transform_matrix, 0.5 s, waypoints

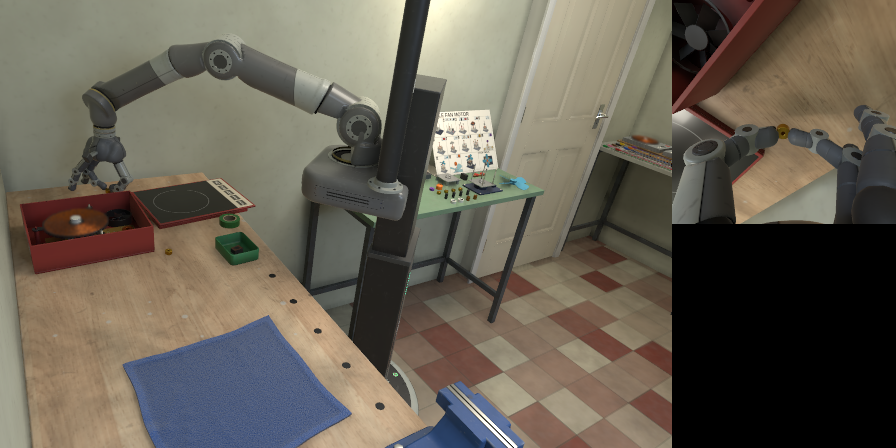R 785 129 926, 4 0 -100, 100 7 4, 11, tips 0 -19 158, 30 99 174, 0 15 160, -30 100 175. Base. Camera -201 1317 1615, 19 -87 -46, -96 -27 12
matrix: -0.069 0.997 0.041 0.785 0.998 0.069 0.003 0.129 0.000 0.041 -0.999 0.926; gripper: 0.011; thumb: 0.000 -0.019 0.158; index: 0.030 0.099 0.174; middle: 0.000 0.015 0.160; ring: -0.030 0.100 0.175
base: 0.000 0.000 0.000

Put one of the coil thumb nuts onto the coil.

matrix: -0.009 0.999 0.038 0.768 1.000 0.009 -0.001 0.175 -0.001 0.038 -0.999 1.004; gripper: 0.000; thumb: 0.000 -0.012 0.154; index: 0.030 0.095 0.176; middle: 0.000 0.005 0.155; ring: -0.030 0.099 0.175
